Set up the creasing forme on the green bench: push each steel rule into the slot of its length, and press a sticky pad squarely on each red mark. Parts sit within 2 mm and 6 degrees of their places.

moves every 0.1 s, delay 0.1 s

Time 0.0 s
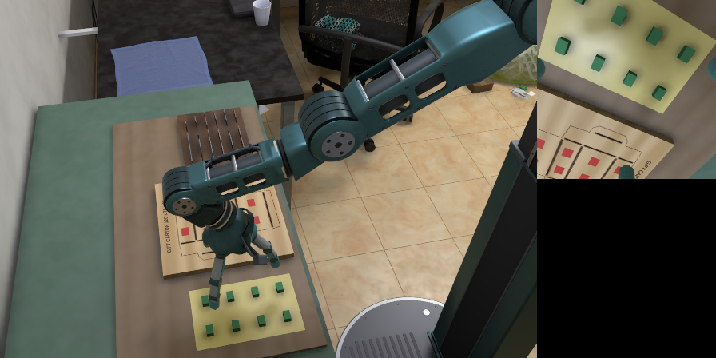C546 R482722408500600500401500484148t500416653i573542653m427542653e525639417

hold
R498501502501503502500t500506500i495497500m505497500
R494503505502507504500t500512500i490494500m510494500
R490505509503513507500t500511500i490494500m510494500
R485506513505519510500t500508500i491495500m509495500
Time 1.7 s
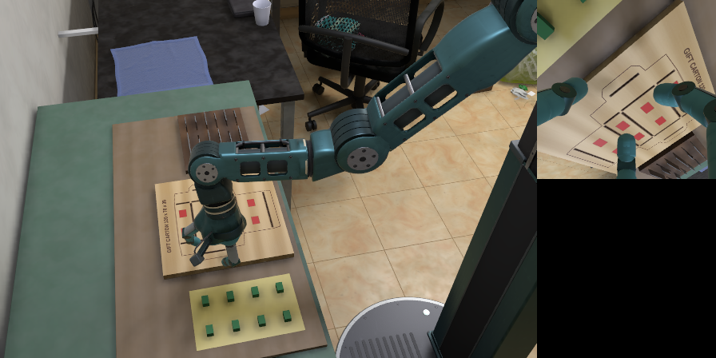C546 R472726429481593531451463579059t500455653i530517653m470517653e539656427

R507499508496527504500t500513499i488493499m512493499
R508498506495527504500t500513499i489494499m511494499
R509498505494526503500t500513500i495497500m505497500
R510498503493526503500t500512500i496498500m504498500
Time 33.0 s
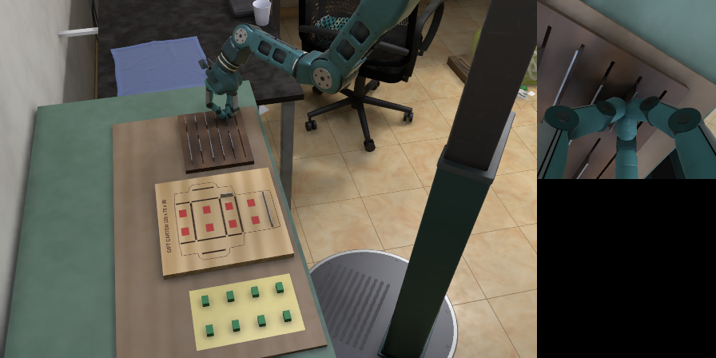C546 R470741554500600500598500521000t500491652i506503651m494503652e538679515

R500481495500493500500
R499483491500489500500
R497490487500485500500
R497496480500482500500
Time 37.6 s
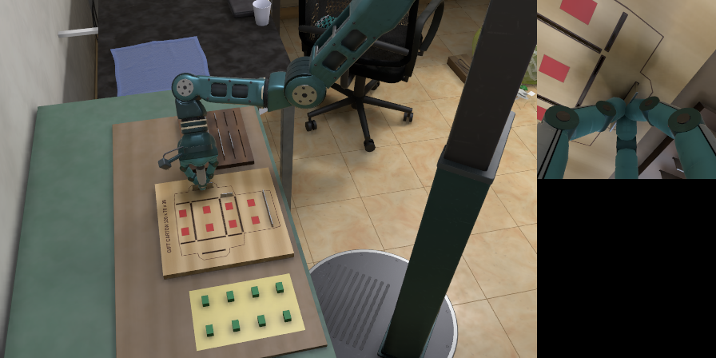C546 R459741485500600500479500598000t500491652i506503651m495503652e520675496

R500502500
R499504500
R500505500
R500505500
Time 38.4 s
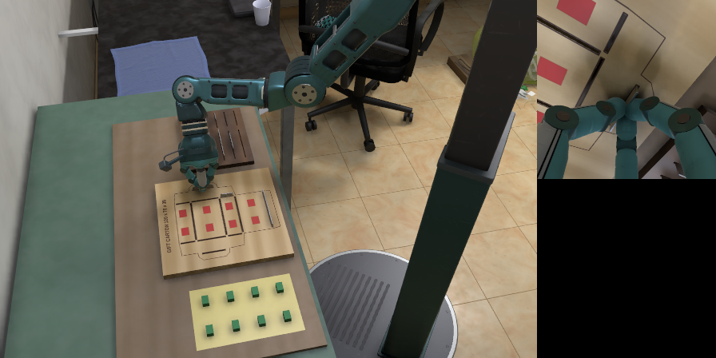C546 R459742485500600500479500598000t500491652i506503651m495503652e520674496

Rt500505497i493496496m507496496
Rt500499500i501500500m499500500
Rt500499500
Rt500499500i501501500m499501500
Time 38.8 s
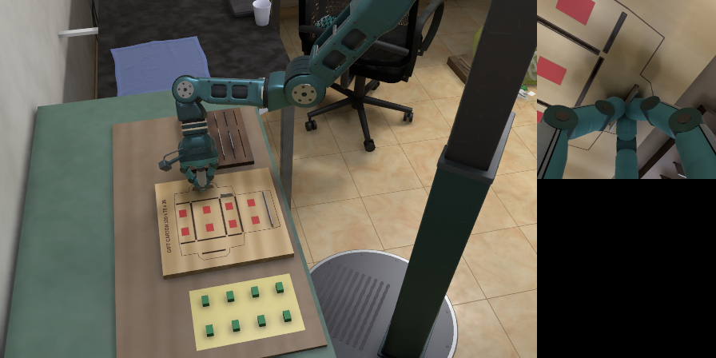C546 R459742486500600500479500598000t500489652i507504652m494504652e520674496

Rt500498500i502501500m498501500
Rt500495500i505503500m494504500
Rt500494500i506504500m492504500
Rt500493501i507504501m492505501
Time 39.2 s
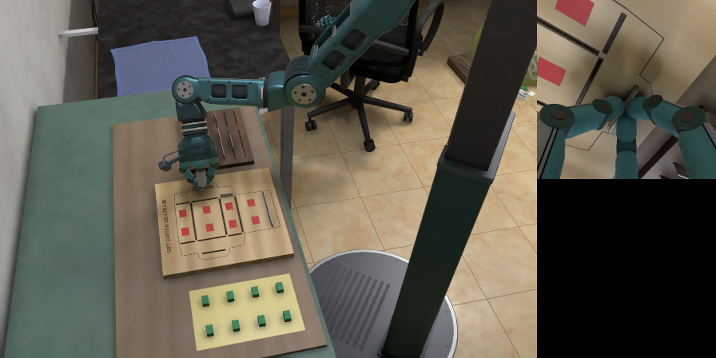C546 R459742486500600500479500598005t500488651i509505651m492505651e520674496

Rt500493501i506504501m493504501
R501501500t500497502m496502502
R501496500t500501500i497499499m502499499
R501489500t500509497i488493495m511494495
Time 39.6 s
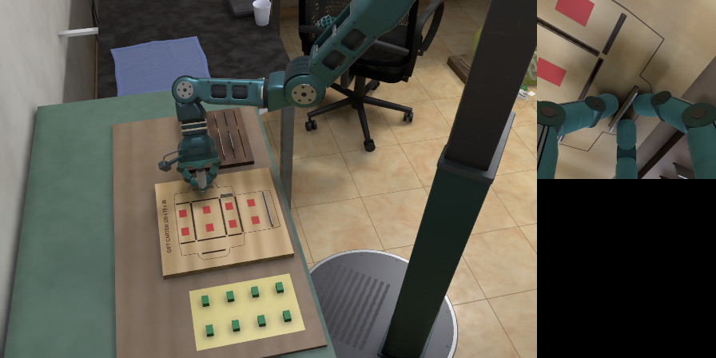C546 R459742486500600500479500598019t500482652i515509652m485509652e520674496

R502484502500504500500t500515493i481489489m519489489
R503484506500509500500t500513494i483490490m517490490
R504489509500514500500t500494504i508505505m493504505
R504495511500517500500
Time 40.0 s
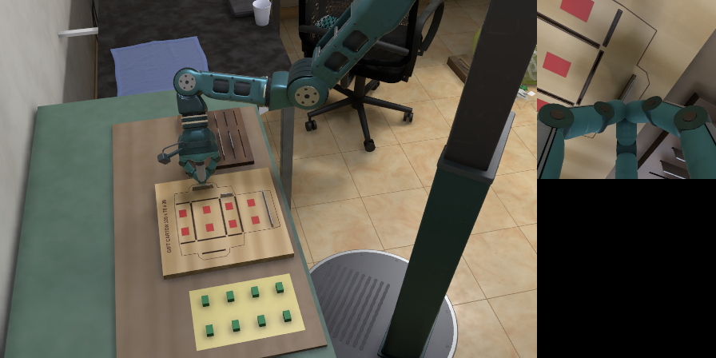C546 R459737487500600500485500599000t500492648i506503648m494504648e522676497

R505498514500519500500
R507499518500519500500
R508499520500519500500t500499500
R508499520500519500500
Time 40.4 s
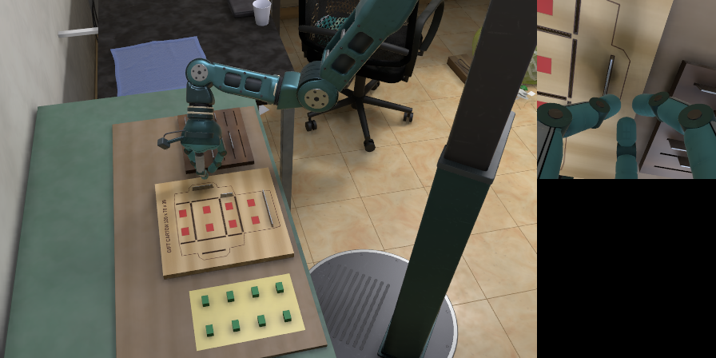C546 R462735493500600500514500599014t500485653i514508653m487508653e530680499

R508499520500519500500
R507499520500519500500
R507500520500519500500
R508501520500520500500
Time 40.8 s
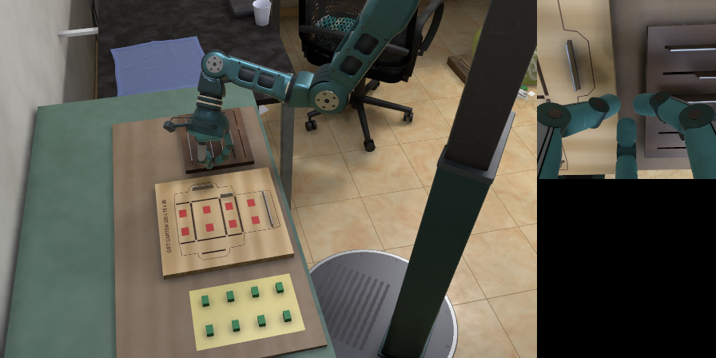C546 R465735501500600499538501593015t500484652i514508653m487508653e535682500

R508500520500520500500
R508501520501519500500
R508501520501519500500
R508502520500519500500
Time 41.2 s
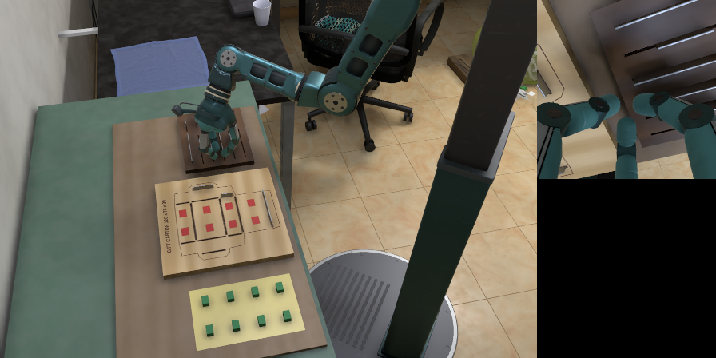C546 R469735510500600500565500576015t500484652i514508653m487508653e542684501

R508501520500519500500
R508502520500519500500
R507502520501519500500
R508503520501519500500
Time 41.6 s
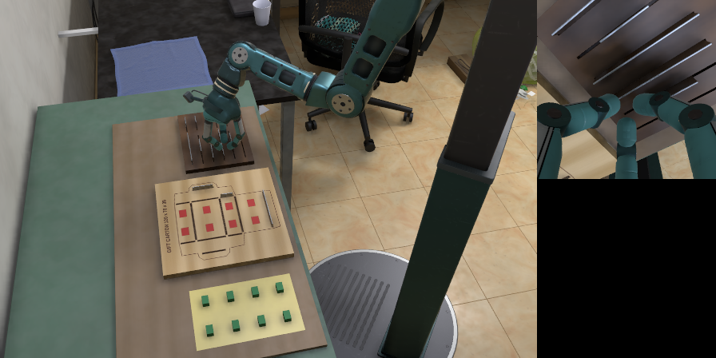C546 R472736517500600499581501558015t500484652i514508653m487508653e546685501

R507503518500519500500
R506503516500519500500
R505503512501517500500
R503503508501513500500
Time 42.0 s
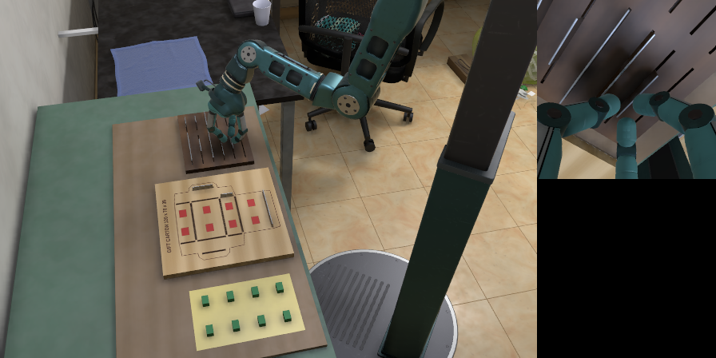C546 R475737526500600499595501531015t500484652i514508653m487508653e550686500

R501506504500508500500
R501511501
R501511500
R500508500
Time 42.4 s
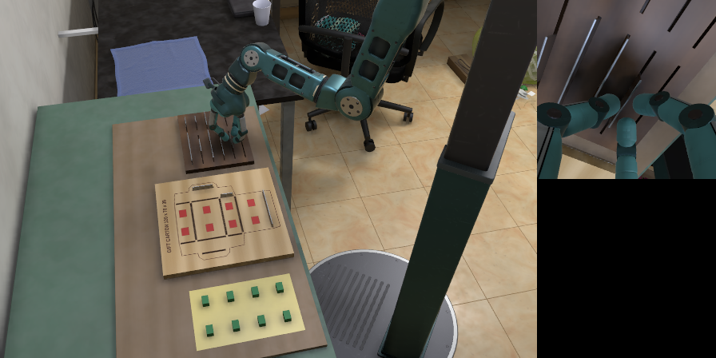C546 R476740527500600499598500521015t500484652i514508653m487508653e551686500

R500505500
hold
hold
hold
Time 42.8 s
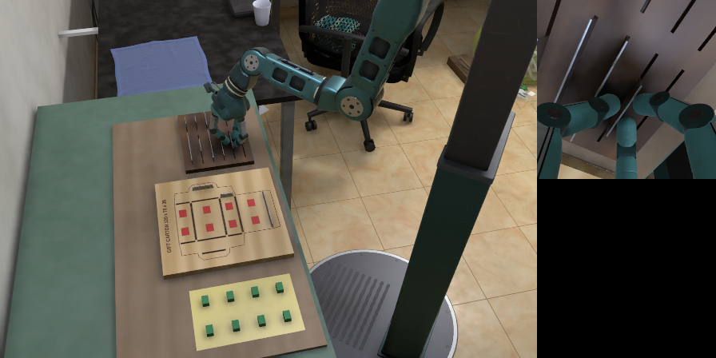C546 R476742527500600499598500521015t500484652i514508653m487508653e551686500

Rt500505500i495497500m505497500
hold
Rt500505500i495497500m505497500
Rt500505500i494497499m505497499
Rt500500499i494497499m501499499
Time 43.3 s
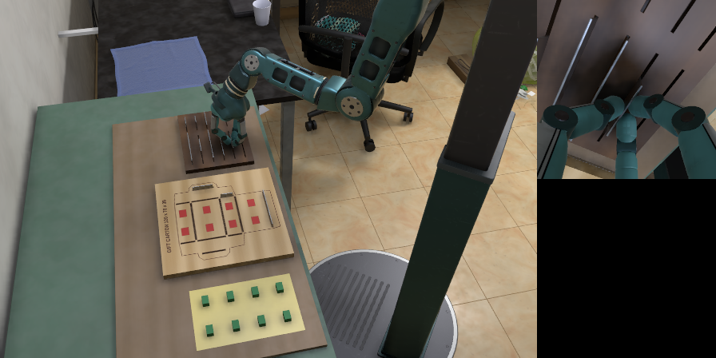C546 R476742527500600499598500521004t500489653i509505653m491505653e551686500

Rt500505497i493496496m507496496
Rt500514492i485491489m516491489
Rt500521488i477487481m524486482
R500497500t500521487i476486480m525486480
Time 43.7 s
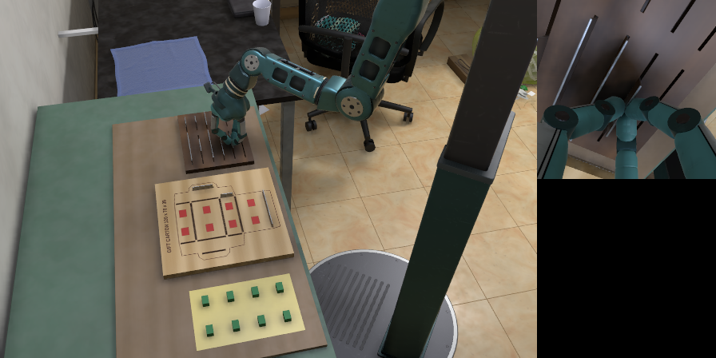C546 R476742527500600499598500521000t500490652i506503652m494504651e551686500

R500491500
R500485498501498500500
R499481495501494500500
R499483490500488500500
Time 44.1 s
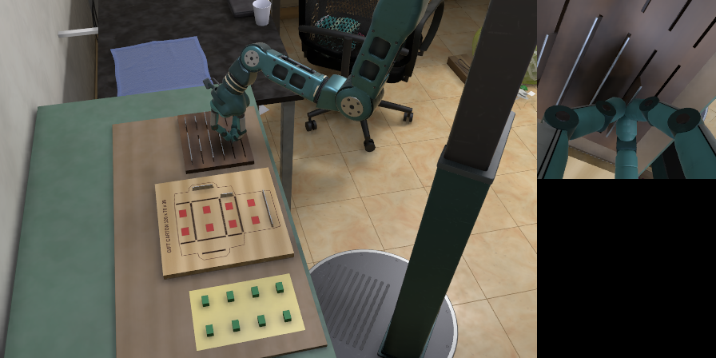C546 R476738527500600500597500523000t500490652i506503651m494503651e551686500

R498490484500484500500
R498496477500482499500
R497497468500481499500
R496497463499480500500
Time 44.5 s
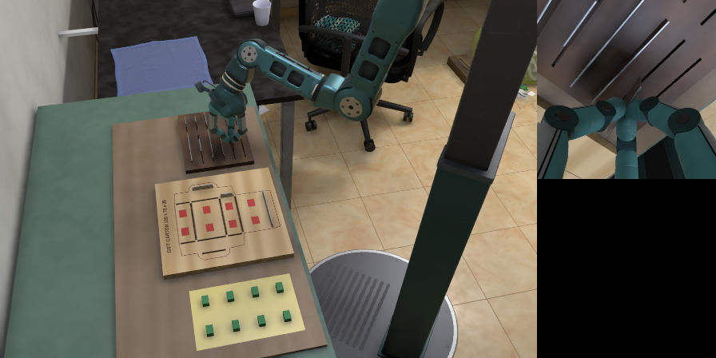C546 R475734519500600501589500545000t500490652i506503651m494503651e550686499

R496498460499480500500
R496498461500481500500
R496498461500481500500
R497499461499481500500
